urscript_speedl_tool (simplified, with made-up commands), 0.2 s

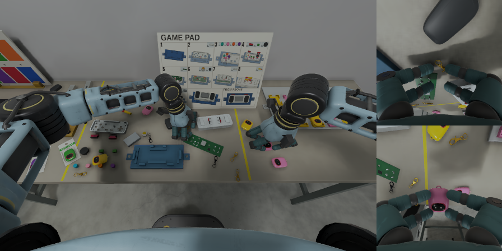R 241 459 231, 1 100 0, 100 -1 6, 22, tips 19 -20 108, 19 19 107, -19 17 106, -19 -18 107. L 0 541 331, 28 96 -9, 34 -1 94, 16, tips 19 16 108, 19 -16 109, -19 -17 109, -19 17 109. Base. Head 0 56. Camera 1320, 0 83 56, 100 0 0

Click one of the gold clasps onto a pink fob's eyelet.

right: speedl(in_tool([0.000, 0.000, 0.000, 0.00, 0.00, 0.00]), a=5)
right: rq_move(238)
right: set_thumb([0.000, 0.000, 0.000])
right: set_index([0.000, 0.000, 0.000])
right: set_middle([0.000, 0.000, 0.000])
right: set_ring([0.000, 0.000, 0.000])
left: speedl(in_tool([0.000, 0.000, 0.000, 0.00, 0.00, 0.00]), a=5)
left: rq_move(219)
left: set_thumb([0.000, -0.012, -0.001])
left: set_index([0.000, 0.011, -0.001])
left: set_middle([0.000, 0.011, 0.000])
left: set_ring([0.000, -0.013, 0.000])
set_base([0.000, 0.000, 0.00])
set_head([0.00, 0.00])
